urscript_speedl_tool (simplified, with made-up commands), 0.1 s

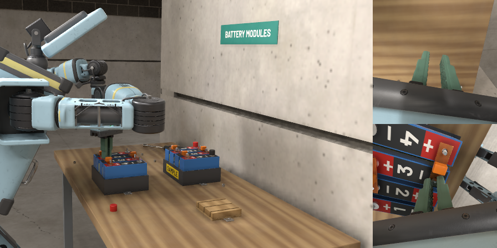R -271 373 1458, -1 100 0, -58 0 -81, 9. L -392 299 1904, 0 100 0, -14 0 99, 20. Base. Camera 495, 0 17 98, 100 -3 0

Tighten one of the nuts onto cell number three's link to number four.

right: speedl(in_tool([0.000, 0.000, 0.000, 0.00, 0.00, 0.00]), a=5)
right: rq_move(255)
left: speedl(in_tool([0.000, 0.000, 0.000, 0.00, 0.00, 0.00]), a=5)
left: rq_move(209)
set_base([0.000, 0.000, 0.00])
